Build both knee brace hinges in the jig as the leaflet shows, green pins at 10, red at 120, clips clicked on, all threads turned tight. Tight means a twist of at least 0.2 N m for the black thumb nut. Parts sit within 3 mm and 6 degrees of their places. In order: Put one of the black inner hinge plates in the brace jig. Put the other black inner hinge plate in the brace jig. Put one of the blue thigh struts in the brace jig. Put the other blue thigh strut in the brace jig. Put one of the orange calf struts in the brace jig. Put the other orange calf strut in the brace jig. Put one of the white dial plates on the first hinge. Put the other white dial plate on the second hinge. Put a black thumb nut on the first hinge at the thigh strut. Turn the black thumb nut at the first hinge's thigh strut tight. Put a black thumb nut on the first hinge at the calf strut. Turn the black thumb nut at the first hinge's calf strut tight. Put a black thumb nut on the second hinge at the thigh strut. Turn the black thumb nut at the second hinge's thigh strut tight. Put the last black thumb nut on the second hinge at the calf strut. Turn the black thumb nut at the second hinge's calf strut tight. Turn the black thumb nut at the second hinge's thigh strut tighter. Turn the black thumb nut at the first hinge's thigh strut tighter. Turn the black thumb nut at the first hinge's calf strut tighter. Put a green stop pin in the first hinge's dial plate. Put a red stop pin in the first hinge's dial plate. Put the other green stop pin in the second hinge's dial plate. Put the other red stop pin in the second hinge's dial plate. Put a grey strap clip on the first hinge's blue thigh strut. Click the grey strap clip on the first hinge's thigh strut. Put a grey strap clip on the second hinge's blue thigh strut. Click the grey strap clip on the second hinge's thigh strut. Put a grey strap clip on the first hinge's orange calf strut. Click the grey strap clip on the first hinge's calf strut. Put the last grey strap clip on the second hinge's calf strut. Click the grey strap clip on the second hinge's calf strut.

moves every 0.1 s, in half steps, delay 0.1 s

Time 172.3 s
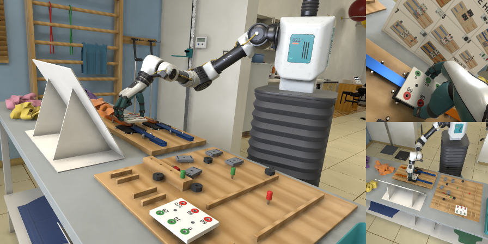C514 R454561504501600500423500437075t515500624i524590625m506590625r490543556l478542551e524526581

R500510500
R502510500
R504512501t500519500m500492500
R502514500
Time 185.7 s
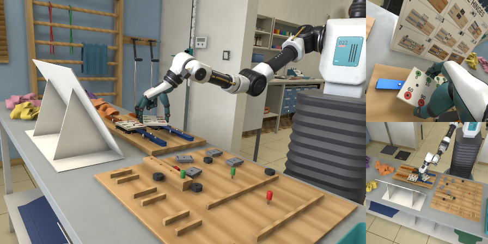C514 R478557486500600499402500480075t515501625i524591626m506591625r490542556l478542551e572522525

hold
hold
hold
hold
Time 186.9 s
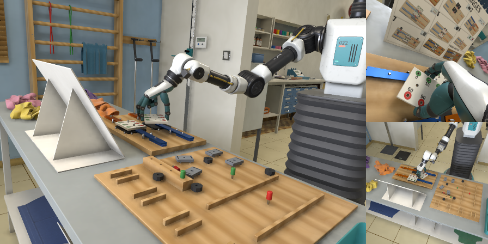C514 R478557494500600500404500474075t515501625i524591626m506591625r490542556l478542551e573524533

R502494599500458500500
R502494599500458500500
R501494593500460500500
R501498581500464498500
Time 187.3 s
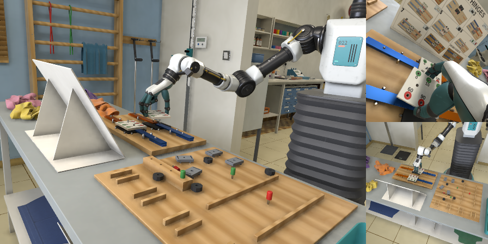C514 R478557513500600500414500448075t515501625i524591626m506591625r490542556l478542551e570526555

R502510555500476498500
R503522528498488500500
R503518508
R502504502500500500500
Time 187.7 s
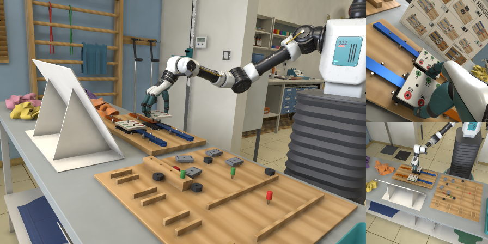C514 R477560522500600500423500436075t515501625i524591626m506591625r490542556l478542551e569523568

hold
hold
hold
R502500500498500498500
R502504500495500497500
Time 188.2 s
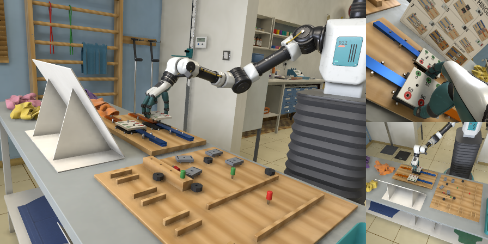C514 R477561522500600500423500436075t515501625i524591626m506591625r490542556l478542551e569524568

R502508500
R504508499
R504510499
R504512499
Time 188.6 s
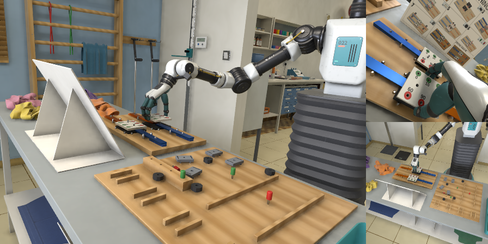C514 R477563522502600498423500436075t515501625i524591626m506591625r490542556l478542551e569524568

R502514500
R502514500
R502510500
R504508501t499517500i501492500m499491500r500501500
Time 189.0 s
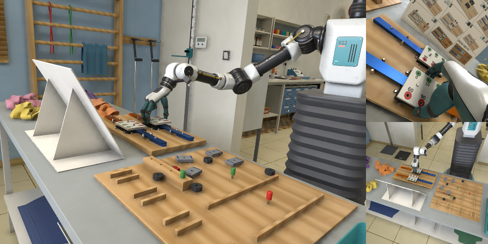C514 R477566522502600498423500436075t515501625i524591626m506591625r490542556l478542551e569524567

R504508501
hold
hold
hold
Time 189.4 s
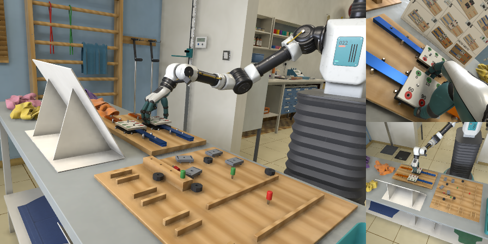C514 R477567522501600498423500436075t515500624i525591625m506591625r490543556l478542551e569524567

R504496501498500502500
R506488501497500505500
R504486501
Rt501518501i499493501
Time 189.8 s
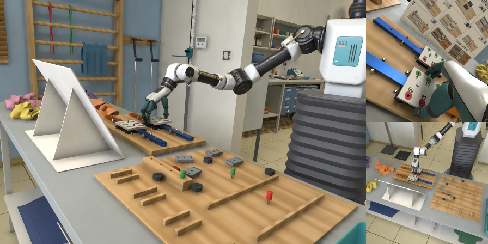C514 R477566522500600497423498437075t514501624i525591625m506591625r490543556l478542551e570525568

hold
R504494499
hold
hold
R504496499500502502500
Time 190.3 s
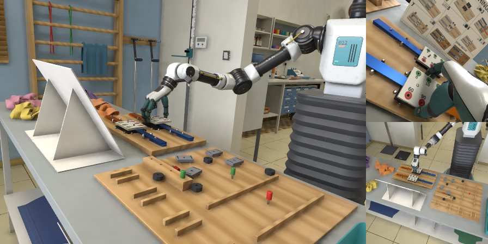C514 R477565522499600496423497437075t514501625i524591626m506591625r490543556l478542551e570525569

R504498499
R504502499
R504504501
R504506501
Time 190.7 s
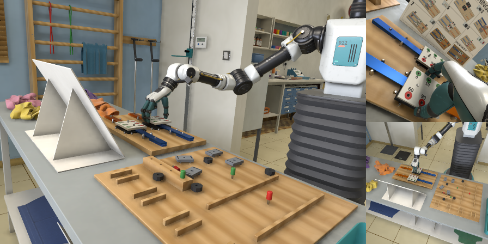C514 R477566522499600497422497437075t514501625i524591626m506591625r490543556l478542551e570525569

R504504501t502517500
R504504499
hold
R504500499
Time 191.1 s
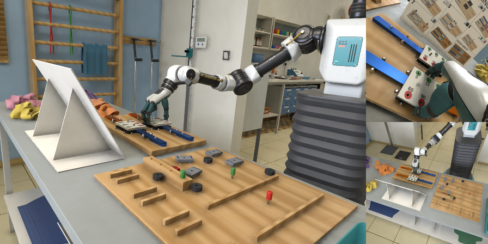C514 R477568522499600497422497437075t515501625i524591626m506591625r490543556l478542551e571526569

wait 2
Rt500509501i500496500m500495500
Rt500499500i500499500m500499500
Rt500498500i500502500m500502500
Rt500496500i500504500m500504500
Rt500495500i500506500m500507500r500499502l500499501
Rt500497500r500500504l501497503
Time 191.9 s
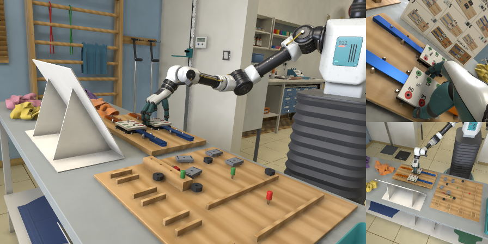C514 R477568522499600497422497437083t515497625i524595626m506594626r490543556l478542551e571526569

Rr500499503l500499504
Rr500498506l500500504
R502492500r500498505l500499504
R502486500r500499505l501499504
